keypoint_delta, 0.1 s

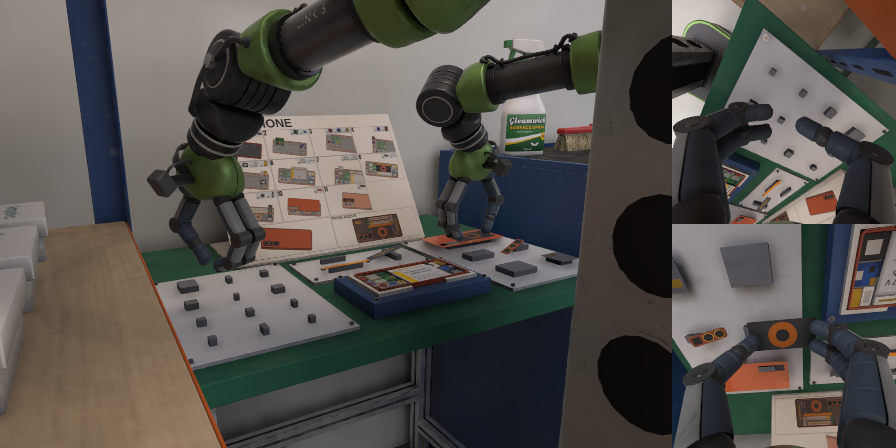R 233 206 833, 0 100 0, -89 0 -46, 55, tips 0 -36 145, 12 36 147, -12 36 146. L -150 186 573, 0 100 0, -84 0 55, 22, tips 0 20 130, 12 -19 131, -12 -19 131. Base. Camera 271, 0 23 97, 100 2 0

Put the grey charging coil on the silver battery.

R459496448484501490511500503t500503500i500497500m500498500 L500500500496500503504500498t500501500i500500500m500500500
